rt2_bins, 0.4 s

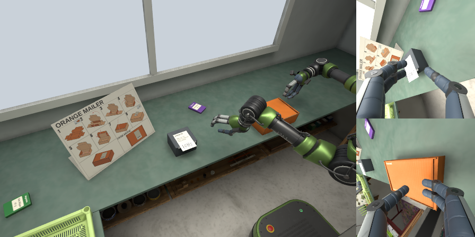R 573 -119 940, 0 59 -81, 1 -81 -59, 26, tips 0 -22 145, 12 21 146, -12 21 146. L 496 410 975, 68 38 -62, -40 -52 -76, 36, tips 0 27 146, 12 -26 147, -12 -26 147. Base. Camera -58 877 1685, 66 -31 -68, -43 -90 0

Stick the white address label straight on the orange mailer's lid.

0 129 128 128 128 128 128 201 128 128 128 128 128 128 128 128 128 119 195 105 157 125 50 182 128 128 128 128 128 128 128 128 128 128 128 128
